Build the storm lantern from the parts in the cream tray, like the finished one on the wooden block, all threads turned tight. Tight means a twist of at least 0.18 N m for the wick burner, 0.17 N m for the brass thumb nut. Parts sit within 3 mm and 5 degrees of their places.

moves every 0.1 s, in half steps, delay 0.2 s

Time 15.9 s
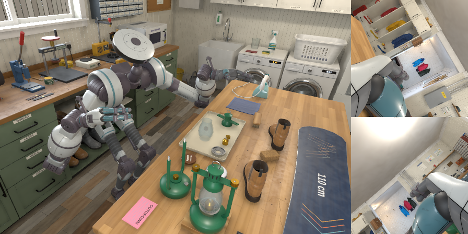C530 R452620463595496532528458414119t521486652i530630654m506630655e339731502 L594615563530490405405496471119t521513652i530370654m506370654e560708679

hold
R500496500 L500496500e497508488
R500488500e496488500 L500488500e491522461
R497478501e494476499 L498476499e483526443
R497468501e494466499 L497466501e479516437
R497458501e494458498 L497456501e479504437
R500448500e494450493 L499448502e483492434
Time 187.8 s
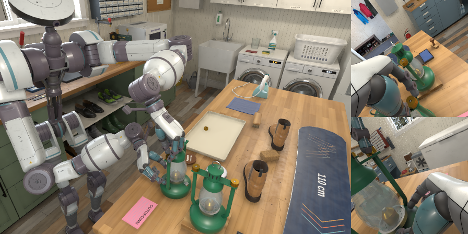C530 R497679432583548470466499406032t528522653i526594655m509554591e362693434 L500636416500600500412500547000t504455653i540428655m509445587e509573539

Lt516508500i486493500
Lt512502500i490499500
Lt506495499i495506499
Lt503488498i499513498
Lt502487497i501513497
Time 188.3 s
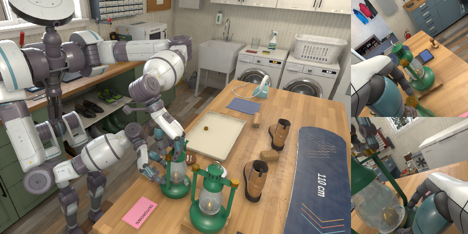C530 R497679432583548470466499406032t528522653i526594655m509554591e362693434 L500636416500600500412500547013t520465653i525418655m509445587e509573539

Lt498488497i502512497
Li503512497
Lt496488498i504512497
Lt496487498i505513497
Lt497486498i506514497
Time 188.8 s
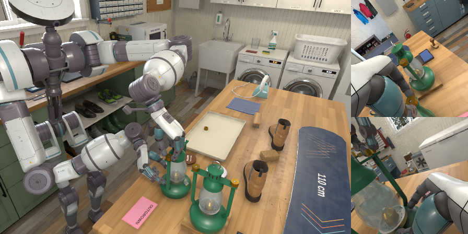C530 R497679432583548470466499406032t528522653i526594655m509554591e362693434 L500636416500600500412500547007t520461653i524422655m509445587e509573539

Lt498485498i505514497
Lt499484498i503515497
Lt500485498i501514496
Lt502485498i499514496
Lt496499499i503501499
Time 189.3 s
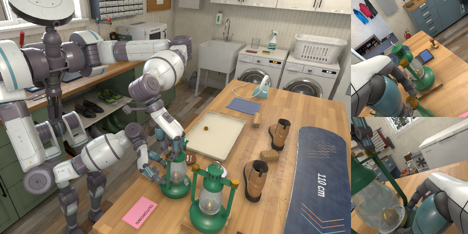C530 R497679432583548470466499406032t528522653i526594655m509554591e362693434 L500636416500600500412500547002t510457654i535426656m509445587e509573539

Lt495502500i504498500
Lt497504500i503496500
Lt503506500i497493500
Lt511508500i490491500
Lt516509500i486492500
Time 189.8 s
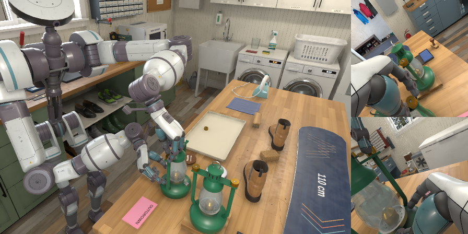C530 R497679432583548470466499406032t528522653i526594655m509554591e362693434 L500636416500600500412500547000t503456654i540427655m509445587e509573539

Lt514505500i488496500
Lt508498499i493503499
Lt504490498i498510498
Lt502487497i500514497
Lt499488498i502513498
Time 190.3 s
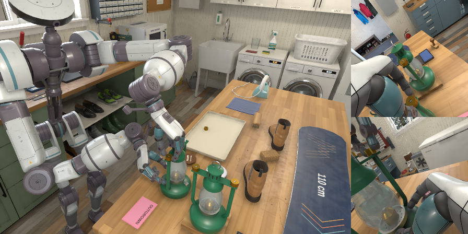C530 R497679432583548470466499406032t528522653i526594655m509554591e362693434 L500636416500600500412500547012t521464653i525419655m509445587e509573539

hold
Lt498488497i504512497
Lt497487497i505513496
Lt496486497i505514496
Lt496485498i504514497
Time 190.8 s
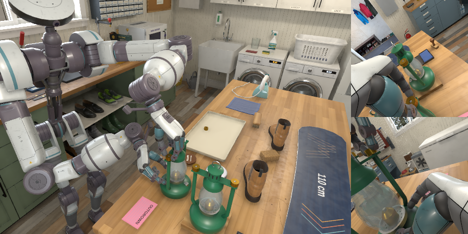C530 R497679432583548470466499406032t528522653i526594655m509554591e362693434 L500636416500600500412500547007t519461654i525422656m509445587e509573539

Lt498484498i504514497
Lt499484498i502515496
hold
Lt497498500i503502500
Lt496501500i505499500
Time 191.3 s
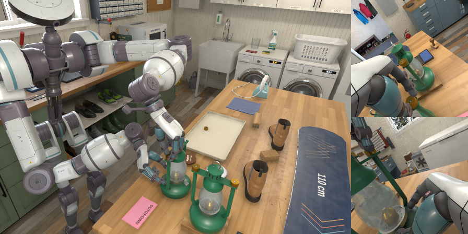C530 R497679432583548470467499406032t528522653i526594655m509554591e362693434 L500636415500600500412500547000t509456654i536427656m509445587e509573539

Lt496502500i504498500
Lt500505500i499495500
Lt508508500i493492500
Lt515509500i487491500
Lt515507500i486494500
